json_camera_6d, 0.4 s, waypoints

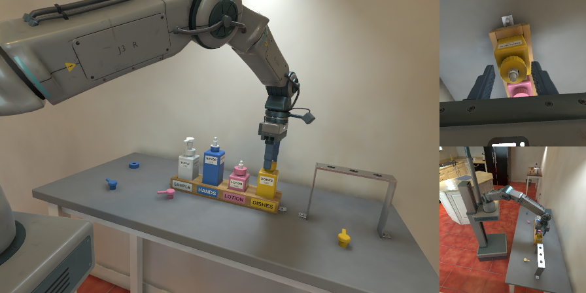R 150 46 757, -9 96 25, -45 19 -88, 54. Base. Camera 367, 8 -96 -26
{"arm": {"position": [0.150, 0.046, 0.757], "rotation": [0.891, 0.188, -0.414, -0.446, 0.186, -0.875], "gripper": 0.054}, "base": [0.000, 0.000, 0.000]}

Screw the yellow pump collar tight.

{"arm": {"position": [0.150, 0.047, 0.757], "rotation": [0.947, 0.004, 0.321, 0.309, 0.266, -0.913], "gripper": 0.054}, "base": [0.000, 0.000, 0.000]}
